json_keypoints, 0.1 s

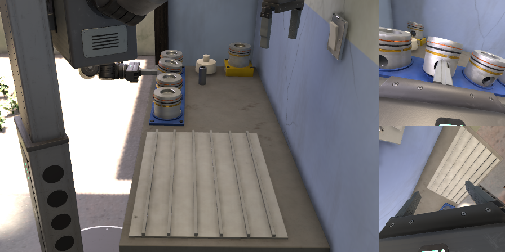R 420 -403 407, 0 0 -100, -97 -26 0, 110. L 433 350 59, 87 -49 -1, -49 -87 0, 0. Base. Camera -278 -1170 700, 44 76 -47, 87 -49 2
{"right": {"points": [420.2, -403.1, 526.8, 482.6, -386.2, 406.7, 357.1, -420.3, 407.0]}, "left": {"points": [328.9, 409.3, 59.6, 428.3, 341.4, 58.9, 438.2, 358.8, 58.8]}, "base": [0.0, 0.0, 0.000]}

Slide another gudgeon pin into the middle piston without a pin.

{"right": {"points": [417.6, -401.6, 528.6, 480.4, -384.8, 408.6, 354.9, -418.9, 408.6]}, "left": {"points": [323.1, 413.3, 114.6, 422.3, 345.0, 112.8, 432.6, 363.1, 112.8]}, "base": [-0.4, 0.0, 0.002]}
